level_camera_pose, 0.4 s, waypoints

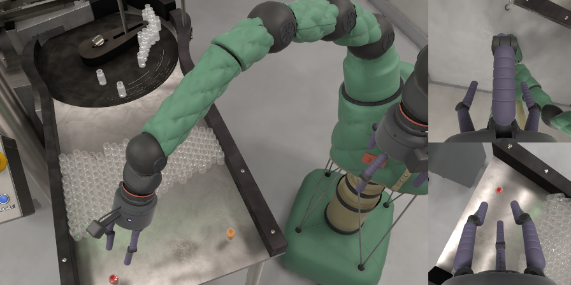R -194 774 305, -29 88 -38, -96 -24 16, 48. L 294 568 361, 0 100 0, -91 0 42, 102. Camera 874, 0 80 60, 100 0 0
R452693326471588462404476516048 L574642340500600500409500542102

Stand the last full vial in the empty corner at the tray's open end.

R454687329472588462404477516102
